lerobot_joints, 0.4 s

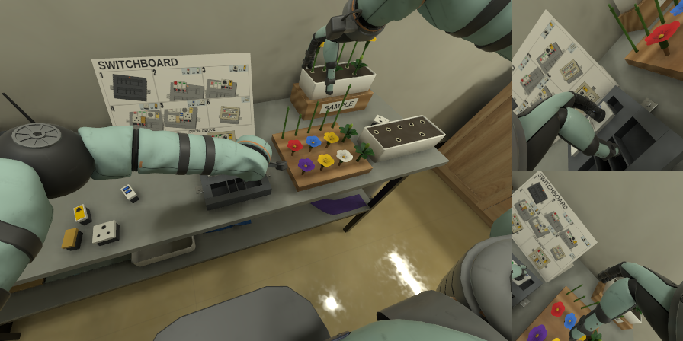R joints 84 88 -51 118 -128 95 -155, 484 -277 326, 0 0 -100, 100 0 0, 81, tips 13 -10 103, 18 89 104, 3 90 105. L joints 97 10 -95 82 74 -88 131, 490 -118 63, 5 0 -100, -100 0 -5, 58, tips 13 -4 105, 18 -75 105, 3 -74 104. Torso joints 236. Base. Camera 132 -25 553, 56 -21 -80, -30 -95 4
{"right_j1.pos": 83.9, "right_j2.pos": 88.1, "right_j3.pos": -51.0, "right_j4.pos": 118.3, "right_j5.pos": -127.9, "right_j6.pos": 95.0, "right_j7.pos": -155.1, "right_grip.pos": 100, "right_thumb_x.pos": 12.6, "right_thumb_y.pos": -10.4, "right_thumb_z.pos": 103.3, "right_index_x.pos": 17.8, "right_index_y.pos": 89.0, "right_index_z.pos": 104.3, "right_middle_x.pos": 3.4, "right_middle_y.pos": 89.6, "right_middle_z.pos": 105.3, "left_j1.pos": 96.9, "left_j2.pos": 9.8, "left_j3.pos": -95.0, "left_j4.pos": 81.7, "left_j5.pos": 74.4, "left_j6.pos": -88.2, "left_j7.pos": 131.3, "left_grip.pos": 72, "left_thumb_x.pos": 13.0, "left_thumb_y.pos": -3.9, "left_thumb_z.pos": 104.7, "left_index_x.pos": 17.6, "left_index_y.pos": -74.8, "left_index_z.pos": 105.1, "left_middle_x.pos": 3.4, "left_middle_y.pos": -74.2, "left_middle_z.pos": 104.3, "t1.pos": 236.1, "forward.pos": 0.0, "left.pos": 0.0, "turn_left.pos": 0.0}

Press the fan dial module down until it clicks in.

{"right_j1.pos": 84.4, "right_j2.pos": 88.3, "right_j3.pos": -50.8, "right_j4.pos": 119.0, "right_j5.pos": -127.9, "right_j6.pos": 95.6, "right_j7.pos": -154.9, "right_grip.pos": 100, "right_thumb_x.pos": 12.6, "right_thumb_y.pos": -10.3, "right_thumb_z.pos": 103.3, "right_index_x.pos": 17.8, "right_index_y.pos": 89.0, "right_index_z.pos": 104.3, "right_middle_x.pos": 3.4, "right_middle_y.pos": 89.6, "right_middle_z.pos": 105.3, "left_j1.pos": 97.3, "left_j2.pos": 15.5, "left_j3.pos": -95.3, "left_j4.pos": 89.8, "left_j5.pos": 74.5, "left_j6.pos": -90.0, "left_j7.pos": 134.2, "left_grip.pos": 72, "left_thumb_x.pos": 13.0, "left_thumb_y.pos": -4.4, "left_thumb_z.pos": 104.7, "left_index_x.pos": 18.2, "left_index_y.pos": -74.9, "left_index_z.pos": 105.6, "left_middle_x.pos": 4.3, "left_middle_y.pos": -75.4, "left_middle_z.pos": 107.1, "t1.pos": 235.7, "forward.pos": 0.2, "left.pos": -0.1, "turn_left.pos": 0.0}
